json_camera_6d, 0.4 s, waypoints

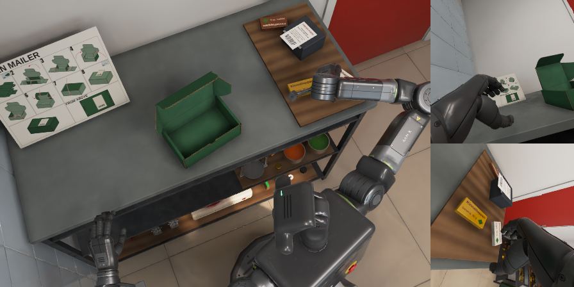R 388 -187 1395, 50 34 80, -6 -91 42, 74, tips 15 2 124, 21 91 125, 4 91 125, -12 92 122, -28 92 108. L -290 236 1225, 12 -59 80, 36 77 52, 60, tips 15 -10 125, 21 -84 125, 4 -84 125, -12 -85 121, -28 -87 109. Base. Camera 2191, -4 -41 -91
{"right": {"position": [0.388, -0.187, 1.395], "rotation": [-0.865, 0.257, 0.431, -0.061, -0.906, 0.419], "gripper": 0.074, "thumb": [0.015, 0.002, 0.124], "index": [0.021, 0.091, 0.125], "middle": [0.004, 0.091, 0.125], "ring": [-0.012, 0.092, 0.122], "little": [-0.028, 0.092, 0.108]}, "left": {"position": [-0.290, 0.236, 1.225], "rotation": [0.925, -0.228, -0.303, 0.361, 0.774, 0.521], "gripper": 0.060, "thumb": [0.015, -0.010, 0.125], "index": [0.021, -0.084, 0.125], "middle": [0.004, -0.084, 0.125], "ring": [-0.012, -0.085, 0.121], "little": [-0.028, -0.087, 0.109]}, "base": [0.000, 0.000, 0.000]}

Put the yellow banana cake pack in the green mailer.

{"right": {"position": [0.388, -0.187, 1.395], "rotation": [-0.865, 0.257, 0.431, -0.061, -0.906, 0.418], "gripper": 0.075, "thumb": [0.015, 0.002, 0.124], "index": [0.021, 0.092, 0.125], "middle": [0.004, 0.091, 0.125], "ring": [-0.012, 0.092, 0.122], "little": [-0.028, 0.093, 0.108]}, "left": {"position": [-0.290, 0.236, 1.225], "rotation": [0.925, -0.228, -0.304, 0.362, 0.773, 0.521], "gripper": 0.059, "thumb": [0.015, -0.010, 0.125], "index": [0.021, -0.084, 0.125], "middle": [0.004, -0.084, 0.125], "ring": [-0.012, -0.085, 0.121], "little": [-0.028, -0.087, 0.109]}, "base": [0.013, -0.050, 0.163]}
